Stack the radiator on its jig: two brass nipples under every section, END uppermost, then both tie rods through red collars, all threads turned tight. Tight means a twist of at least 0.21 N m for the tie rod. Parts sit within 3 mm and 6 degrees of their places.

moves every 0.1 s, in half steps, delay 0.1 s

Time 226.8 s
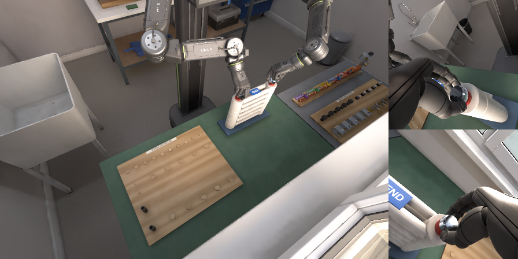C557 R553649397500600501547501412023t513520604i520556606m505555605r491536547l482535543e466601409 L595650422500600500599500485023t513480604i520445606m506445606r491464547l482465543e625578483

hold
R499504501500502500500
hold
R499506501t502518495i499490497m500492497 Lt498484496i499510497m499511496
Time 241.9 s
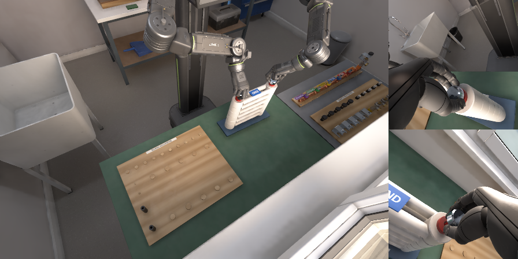C557 R552651396500600500539500408006t513530603i519551604m505547604r492536547l482535542e471583401 L596650421500600500597500475022t513476604i520442605m504440605r492464547l482465542e624579482

Rt501508497i499494498m500498499 L490494504501500499500t500488497i500501500m501505499
R497498503500498500500t500501500i500499500m500499500 L489492503501498499500t500498500i500501500m500501500
Rt500499500i500501500m500501500 Lt500501500i500499500m500499500
R496498501500496500500t500499500i500501500m500502500 L492494503501496499500t500500499i500498500m500498500
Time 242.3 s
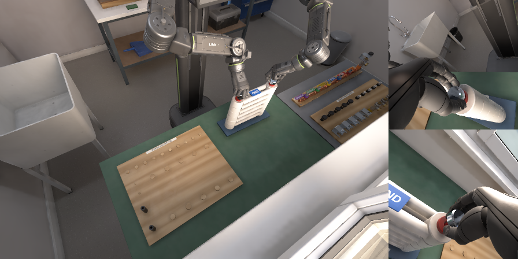C557 R552651396500600500540500408009t512528603i519552605m505548604r492536547l482535542e471583401 L596650422500600500597500476025t513479605i520442605m505440605r492464547l482465542e624579482

Rt500499500i500502500m500503500 Lt500499499i500496500m500497500
R497498500500496500500t500499500i500502500m500503500 L496498501501496499500t500499499i500496500m500496500
R499498501500496500500t500492500i500508500m500510500r500499502l500499502 Lt499504499i500496500m500496500r500500501l500501502
R499496504500488500500t500486500i500513500m500512501r500499503 L499500501499490499500t499504499m500498500r500501503
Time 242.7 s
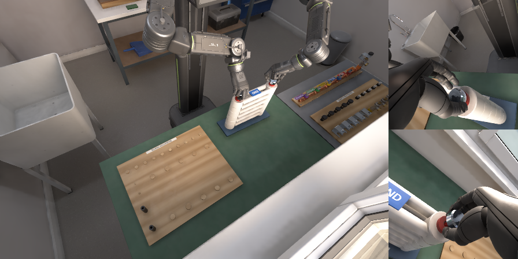C557 R552651396500600500542500409014t512526604i520555605m505551604r492536547l482535543e471583401 L595650422500600501597500477032t514482605i520438605m505436605r492464547l482465542e624579482

R499496504500452500500t501485500i500513500m500511501r500497504l500498505e473476496 L499500501499452499500t499504499m501500500r500502506l500502505e525492529
R499496504500410500500i500505500m500507500r500499505l500500503 L500500503500410500500t499502500l500500503
R497498503500380500500t500499500i500499500m500503500l500500502e452442492 L500498506500378500500t500500501r500500503l500500502e555474578
R497498503501370499500t500503501i500497501r500501503l501500501 L500496506499370501500r500500503l501500501
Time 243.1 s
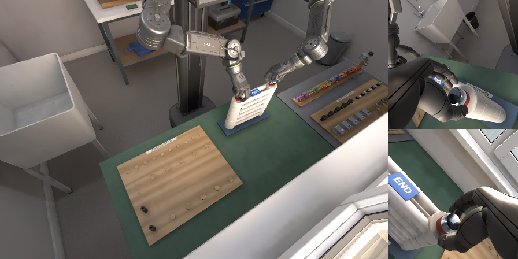C557 R552651397499600500568501427042t513511604i520567605m505564605r492534552l481533547e467580400 L595650421501600501600499509038t512486604i520436605m506435605r492466552l481466547e627577486

R499496501500390497500r500500502l501499502 L499496504499390501500t500499500r500500502l500500501
R500494497501416496500m500499500l501499502 L497496503497416503500r500500502l500500501e519456524
R500496497501436496500r500500501 L499496501497436503500l500500501
R499496499501444499500l500500501 L499498501499444501500l501501502
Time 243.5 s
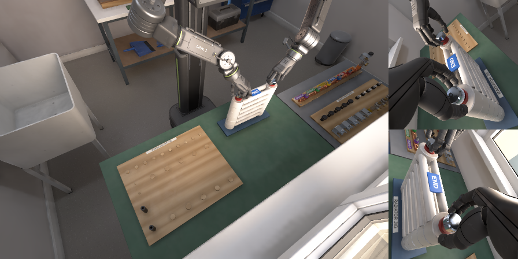C557 R551651397499600500598501481037t513514605i520564606m505564605r492534555l482533549e464569399 L595650422501600501576499565037t513485604i520436605m506435605r492466555l482466548e634571496

R499496496500450500500e547446495 L499498501499446501500e498460487
R499494496497454500500e520494500 L497496503500450500500e477418458
R500496500499456499500 L493498507500456503500
R499498504501456499500 L493496507503460503500
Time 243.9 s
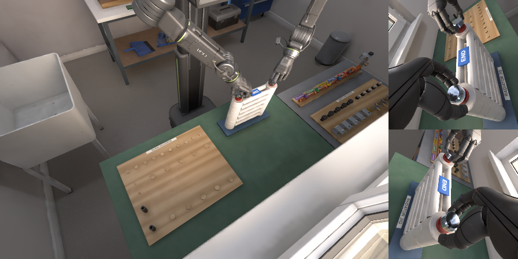C557 R552650396499600500599501510037t513514605i520564606m505564605r492534555l482533550e471560398 L595650421501600500552499585037t513485604i520436605m506435605r492466555l482467550e634561494

R496498504501456499500 L492500506501458501500
R497498506500456500500 L499498504500458500500
R500498506500458500500e506534503 L503498503499456499500
R501498504500448500500 L504500501500448500500e505546518
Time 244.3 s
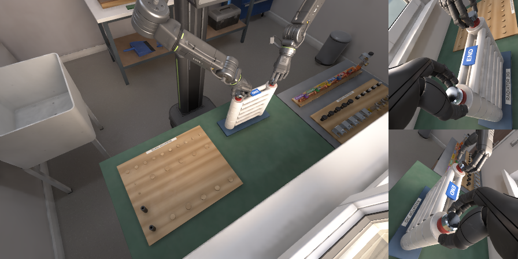C557 R551650396499600500594501535037t513514605i520564606m505564605r492534555l482533550e467569398 L594650422500600501531499595037t513485604i520436605m506435605r492466555l482467550e635564497

R500498503500420500500 L501500501500420500500
R499500501500392500500 L500500500500392500500m499502500
R499500501501372499500e601536508 L500498500499372499500e474568469
R500498503501378499500 L500498503499376499500
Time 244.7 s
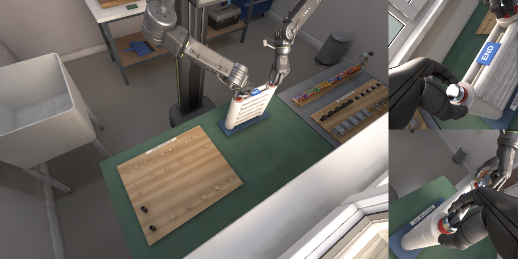C557 R551650396499600500567501575037t513514605i520564606m505564605r492534555l482533550e473575399 L595650422499600501483498598037t513485604i520436605m505435605r492466555l482467550e635574500

R501496504501414499500 L500498503499416499500m500502500
L499498504500458497500
L496500504500486497500m501500500
L496498504m500499500
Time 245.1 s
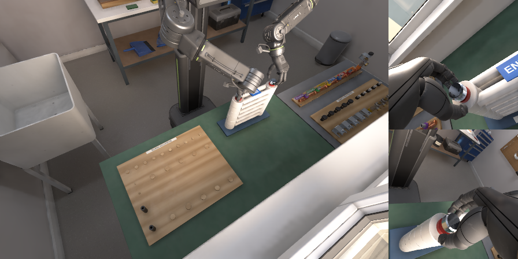C557 R552650396500600501526499597037t513514605i520564606m505564605r492534555l482533550e486578400 L595650421499600500440500580037t513485604i520436605m505437605r492466555l482467550e631581494

Li500501501
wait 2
Li500502500
R500500500
hold
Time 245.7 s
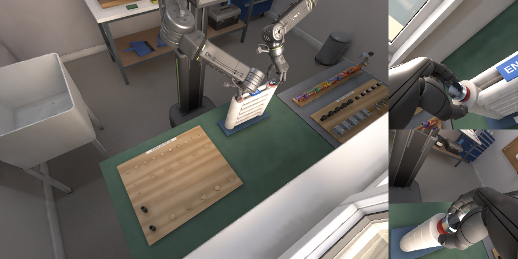C557 R552650396500600500525500597037t513514605i520564606m505564605r492534555l482533550e486578400 L595650422500600500439500580038t513485604i520435606m505435605r492466555l482467550e631581493

Li500502499
R500498503 Li500503499
hold
hold
R497494503 L499500499
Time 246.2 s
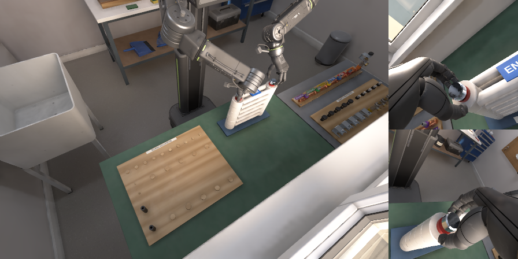C557 R552650396500600500525500597037t513514605i520564606m505564605r492534555l482533550e487578400 L595650422500600500440500580037t513485604i520435605m505435605r492466555l482467550e631581493

R494490503 L500500494
R494486503 L500500492
R494486503 L500500492
R497488503 L500500494i500499500
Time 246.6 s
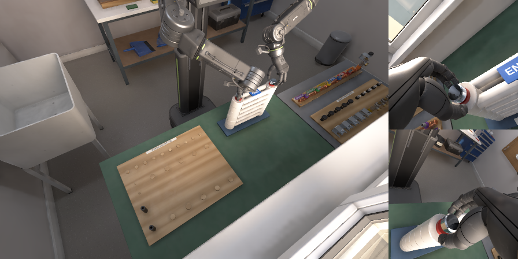C557 R552649396500600500525500597037t513514605i520564606m505564605r492534555l482533550e486578400 L595650420500600500440500580036t513485604i520438605m505435605r492466555l482467550e631581493

hold
hold
R497498503
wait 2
Rt500505500i500494500m500496501
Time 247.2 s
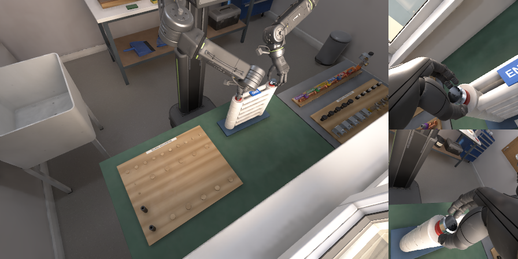C557 R551648396500600500525500597037t513514605i520564606m505564605r492534555l482533550e485577400 L595650420500600500440500580037t513485604i520437605m505435605r492466555l482467550e630582492

hold
Rt500505500i500494500m500495500
Rt499505500i500494500m500494500
Rt499505500i500494500m500494500
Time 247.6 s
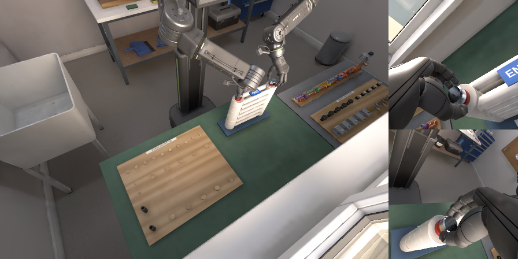C557 R551648396500600500525500597027t513519605i520558606m505559606r492534555l482533550e485577400 L595650420500600500440500580037t513485604i520437605m505435605r492466555l482467550e630582492

Rt500502499i500498499m500499499
Rt501507498i500497498m500498498
Rt502512497i499495498m500496498r500500497l500500498
Rt502514497i499494499m500494498l501500498
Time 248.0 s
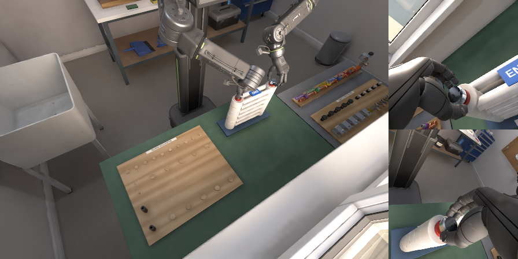C557 R551648396500600500525500597025t513520604i520556605m505558605r492534555l482533550e485577400 L595650420500600500440500580037t513485604i520437605m505435605r492466555l482467550e630582492

R499496501i499494499
R500494503499500501500t501512497i499493498r500500498l501500498
R500496503500500503500r500500498
Rr500500498l500500498
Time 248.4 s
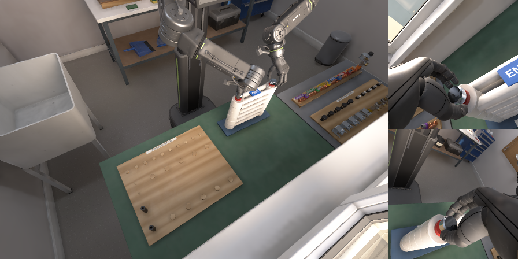C557 R551648396499600500525500597024t513521604i520556605m506558605r492534552l483533547e485577400 L595650420500600500440500580037t513485604i520437605m505435605r492466555l482467550e630582492

R500498503501500504500
Rr500500498l500500498
hold
hold
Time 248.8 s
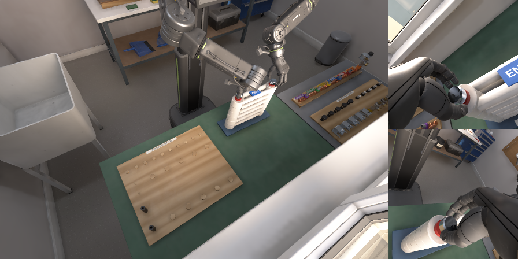C557 R551648396497600501526500597024t513521604i520556605m506558605r492534550l482533545e486577400 L595650420500600500440500580037t513485604i520437605m505435605r492466555l482467550e630582492

Rr500501498l500501499
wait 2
R499496504
hold
Rt502512497r499501499l500501500
hold
R499498501
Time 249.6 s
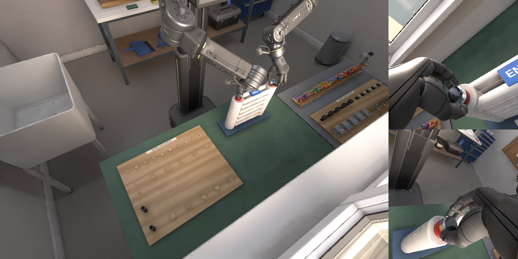C557 R552648397497600501525500597024t513521604i520556605m506558605r492535547l482534543e486577400 L595650420500600500440500580037t513485604i520437605m505435605r492466555l482467550e630582492

hold
hold
R499500501
R497502503
R497506503
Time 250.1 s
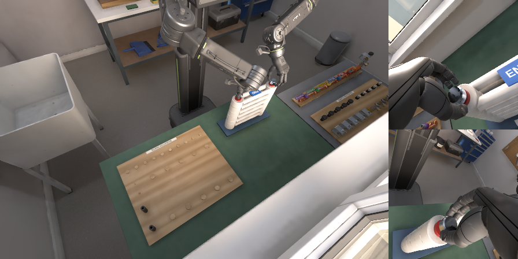C557 R552648396497600501525500597024t514521604i520556605m506558605r491536547l482535543e487577400 L595650420500600500440500580037t513485604i520437605m505435605r492466555l482467550e630582492

R499506504
R500506503
R499498501
hold
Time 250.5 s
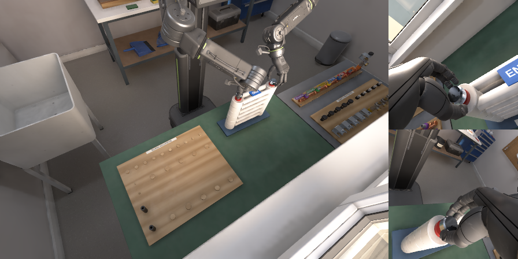C557 R552648397497600501525500597024t514521604i520556605m506558605r491536547l482535543e487577400 L595650420500600500440500580037t513485604i520437605m505435605r492466555l482467550e630582492

hold
hold
hold
hold
Rt500510498i499495499m500496499
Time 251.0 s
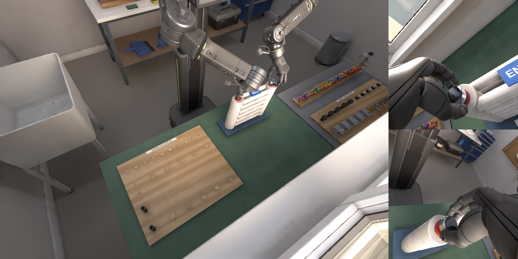C557 R551648396497600501525500597024t514521604i520556605m506558605r491536547l482535543e487577400 L595650420500600500440500580037t513485604i520437605m505435605r492466555l482467550e630582492

Rt500504500i500498500m500498500e508494500
Rt500499500i500501500m500501500
Rt500499500i500501500
R497500503497500497500t500498500i500502500m500502500
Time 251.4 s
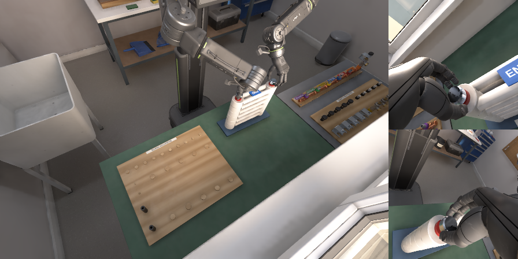C557 R552648396497600501525500597026t513519605i520557605m506559605r491536547l482535543e487576400 L595650420500600500440500580037t513485604i520437605m505435605r492466555l482467550e630582492

R497500503497498494500m500502500e499494499
hold
Ri500502500r500500501l500500501
R499500504r500497503l500499503
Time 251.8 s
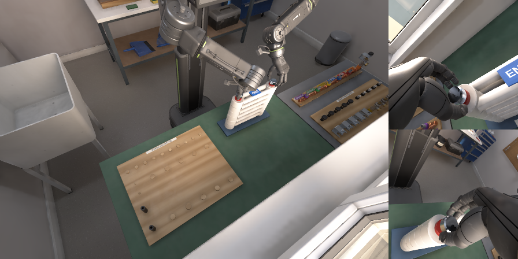C557 R551648396499600499525501597029t513518605i520559606m506561605r491536547l482535543e486575400 L595650420500600500440500580037t513485604i520437605m505435605r492466555l482467550e630582492

R500500506r500499505l500499502
Rr500499503l501499504
R500498506t499500500r500500502
Rr500500502l501499503
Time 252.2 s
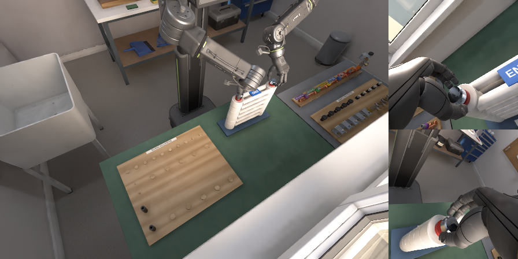C557 R552648397500600499525501597030t513518605i520560606m506561605r491534552l482533547e486575400 L595650420500600500440500580037t513485604i520437605m505435605r492466555l482467550e630582492

R499498504
Rr500500502
Rr500500502l500500501
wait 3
R499498504
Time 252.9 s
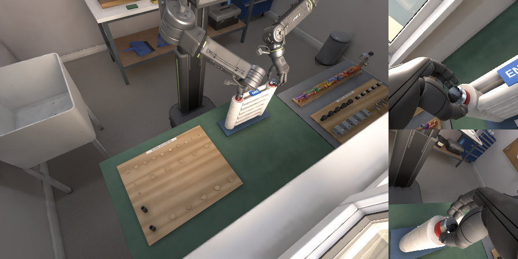C557 R552648397500600499525501597031t512517605i520560606m506561605r491534555l482533550e486575400 L595650420500600500440500580037t513485604i520437605m505435605r492466555l482467550e630582492

R500498506
hold
R501498504
R503498506t500502499
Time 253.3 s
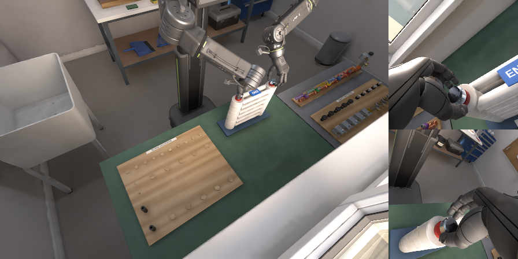C557 R552648397500600499525501597031t512517605i520560606m506561605r491534555l482533550e486575400 L595650420500600500440500580037t513485604i520437605m505435605r492466555l482467550e630582492

hold
hold
Rt500503500
Rt500504500
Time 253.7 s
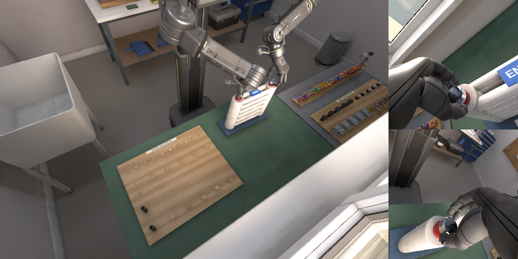C557 R552648398500600499525501597032t513516604i520560606m506561605r491534555l482533550e486575400 L595650420500600500440500580037t513485604i520437605m505435605r492466555l482467550e630582492

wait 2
Rt500504499
hold
R500498506t500505499
hold
R500498508
hold
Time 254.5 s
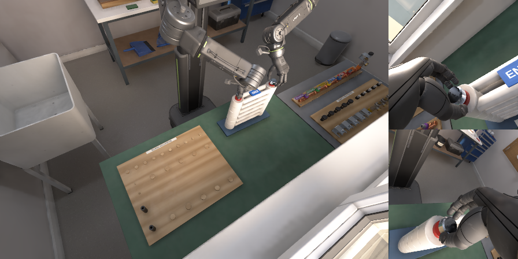C557 R552648398500600499525501597031t513517604i520560606m506561605r491534555l482533550e486575400 L595650420500600500440500580037t513485604i520437605m505435605r492466555l482467550e630582492

hold
hold
R497498500t500502500i500496500m500497500
R496498496t500501500i500494500m500495500
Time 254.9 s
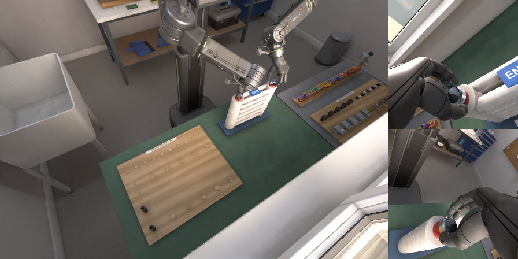C557 R552648398500600499525501597031t513517604i520560606m506561605r491534555l482533550e486575400 L595650420500600500440500580037t513485604i520437605m505435605r492466555l482467550e630582492

Rt500501500i500494500m500495500
Rt499500500i500494500m500495500
Rt500501500i500498500m500499500
Rt501509499i499497499m499497499
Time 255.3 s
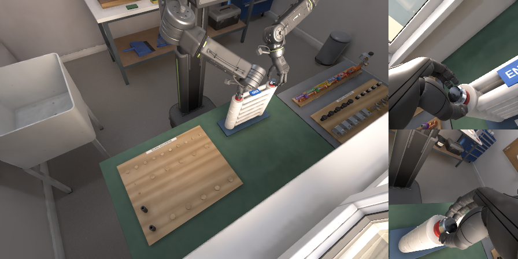C557 R552648397500600500525501597026t512516605i520554606m506556606r491534555l482533550e486575400 L595650420500600500440500580037t513485604i520437605m505435605r492466555l482467550e630582493

Rt502517496i499494497m499495497r500500498l500500498
R499498501t502522494i498491497m499492496l501500498
R499492501t502520495r500500498
R499480501i498489497m500490497r500500498l501501498
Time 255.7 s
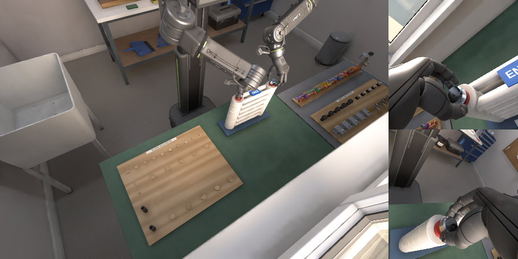C557 R552648397500600499525501597023t513519604i520554605m505556605r492534553l482533548e486575400 L595650420500600500440500580037t513485604i520437605m505435605r492466555l482467550e630582492

R497456503t501519495r500500498
R497434503r500500498l500500498
R497410503e484450493
R499396501r500500498l500500498e493432493
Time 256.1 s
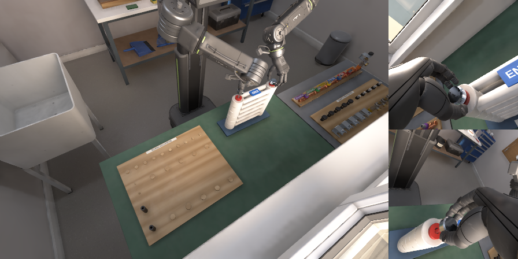C557 R552641397500600499525501597023t513519604i520554606m505555605r492534551l482533546e485573399 L595650420500600500440500580037t513485604i520437605m505435605r492466555l482467550e630582492

R499398501e494430494
R499412501e496446499
R499434501r500501498l500501499e497466500
R499456501e503480500
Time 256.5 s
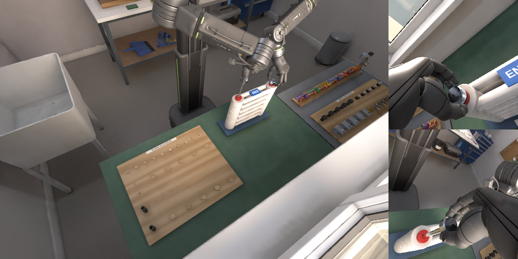C557 R552625397500600499525501597023t513519604i520554606m505555605r492534549l482533545e482562398 L595650420500600500440500580037t513485604i520437605m505435605r492466555l482467550e630581492

R497476503e506488500
hold
Rt501520494r500501499l500501499
hold
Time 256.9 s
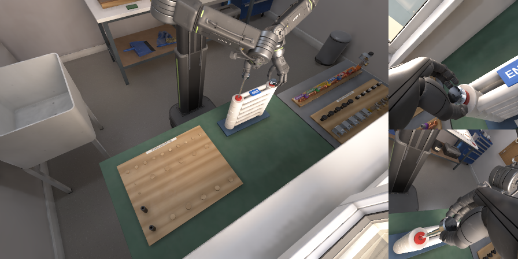C557 R552621397500600500525500597023t513519604i520554606m505555605r492535548l482535544e482558398 L595650420500600500440500580037t513485604i520437605m505435605r492466555l482467550e630582492

hold
R500508503
R499520501
R499544501
R499566501
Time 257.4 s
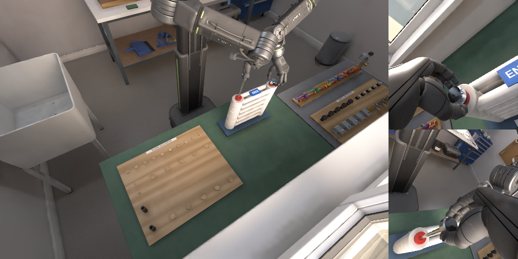C557 R552622397500600500525500597023t513519604i520554606m505555605r492535547l482535543e482559398 L595650420500600500440500580037t513485604i520437605m505435605r492466555l482467550e630582492

R497584503
R497590503e524548504
R497584503500500500500e526546505
R499572504e524540507
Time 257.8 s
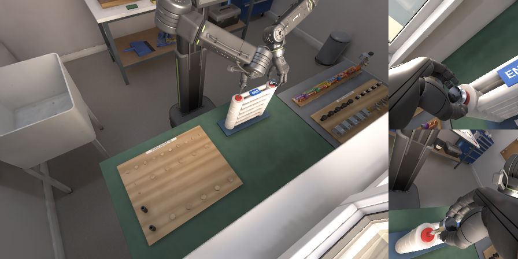C557 R552635397499600500525500597023t512519604i520554606m505555605r492535547l482535543e484567398 L595650420500600500440500580037t513485604i520437605m505435605r492466555l482467550e630582492

R499554504e516532507
R497536503
R497520503t500519494r500501500
hold
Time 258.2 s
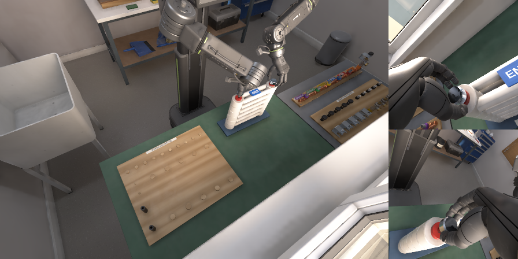C557 R552646397499600500524500597023t512519604i520554606m505555605r492535547l482535543e487572399 L595650420500600500440500580037t513485604i520437605m505435605r492466555l482467550e630581492

hold
hold
hold
hold
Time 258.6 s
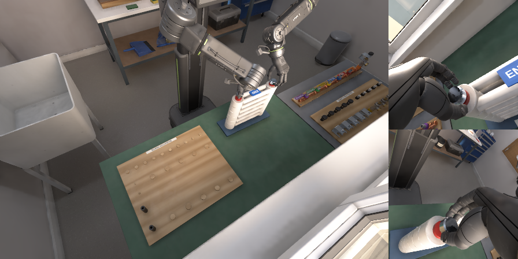C557 R552647397499600500524500597023t511519604i520553605m505555605r492536547l482535543e487573399 L595650420500600500440500580037t513485604i520437605m505435605r492466555l482467550e630581492

R497500503
R497502503
R497504503
R499504501
R500504503
R500504503t503520495
